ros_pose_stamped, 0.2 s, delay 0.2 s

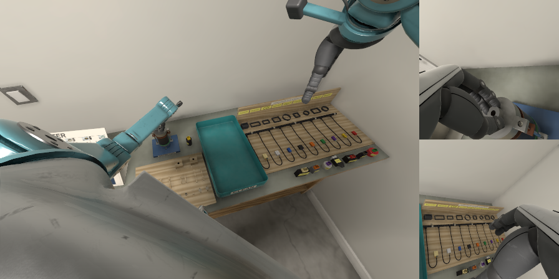R 458 22 577, 0 0 -100, 100 0 0, 96, tips 15 -12 123, 21 106 124, 4 106 125. L 391 551 162, 4 1 -100, 17 -99 0, 13, tips 16 -33 125, 24 -60 126, 6 -62 125. Base. Camera 76 41 781, 51 33 -79, 55 -84 0
right_pose: {position: {x: 0.4585, y: 0.0219, z: 0.5769}, orientation: {x: -0.707, y: -0.707, z: 0.000, w: 0.000}}
right_gripper: {position: 0.0960}
right_thumb: {thumb_x: 0.0150, thumb_y: -0.0120, thumb_z: 0.1231}
right_index: {index_x: 0.0212, index_y: 0.1056, index_z: 0.1243}
right_middle: {middle_x: 0.0040, middle_y: 0.1063, middle_z: 0.1253}
left_pose: {position: {x: 0.3915, y: 0.5513, z: 0.1616}, orientation: {x: -0.996, y: -0.086, z: -0.022, w: 0.003}}
left_gripper: {position: 0.0132}
left_thumb: {thumb_x: 0.0157, thumb_y: -0.0327, thumb_z: 0.1245}
left_index: {index_x: 0.0241, index_y: -0.0602, index_z: 0.1258}
left_middle: {middle_x: 0.0059, middle_y: -0.0617, middle_z: 0.1245}
base: {forward: 0.0000, left: 0.0000, turn_left: 0.000}

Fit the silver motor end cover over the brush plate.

right_pose: {position: {x: 0.4584, y: 0.0218, z: 0.5769}, orientation: {x: -0.707, y: -0.707, z: 0.000, w: 0.000}}
left_pose: {position: {x: 0.3917, y: 0.5516, z: 0.1531}, orientation: {x: -0.996, y: -0.086, z: -0.022, w: 0.003}}
left_gripper: {position: 0.0003}
left_thumb: {thumb_x: 0.0180, thumb_y: -0.0480, thumb_z: 0.1200}
left_index: {index_x: 0.0224, index_y: -0.0513, index_z: 0.1228}
left_middle: {middle_x: 0.0056, middle_y: -0.0556, middle_z: 0.1222}
base: {forward: 0.0000, left: -0.0002, turn_left: 0.000}
